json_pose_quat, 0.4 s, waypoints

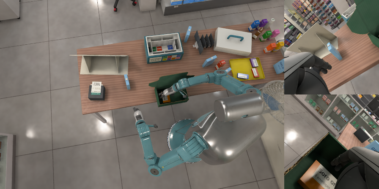R 447 56 821, 0 0 -100, 45 89 0, 86, tips 15 -2 124, 21 101 126, 4 96 125. L 418 361 981, 8 -3 -100, -96 26 -8, 96, tips 15 12 123, 21 -106 124, 4 -106 125. Base. Camera 221 487 2278, 23 -18 -96, -60 -80 0
{"right": {"position": [0.447, 0.056, 0.821], "rotation": [0.002, -0.233, -0.972, -0.002], "gripper": 0.086, "thumb": [0.015, -0.002, 0.124], "index": [0.021, 0.101, 0.126], "middle": [0.004, 0.096, 0.125]}, "left": {"position": [0.418, 0.361, 0.981], "rotation": [0.022, -0.607, 0.793, -0.034], "gripper": 0.096, "thumb": [0.015, 0.012, 0.123], "index": [0.021, -0.106, 0.124], "middle": [0.004, -0.106, 0.125]}, "base": [0.000, 0.000, 0.000]}

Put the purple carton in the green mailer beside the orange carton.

{"right": {"position": [0.440, 0.060, 0.887], "gripper": 0.085, "index": [0.021, 0.096, 0.125]}, "left": {"index": [0.021, -0.105, 0.124]}}
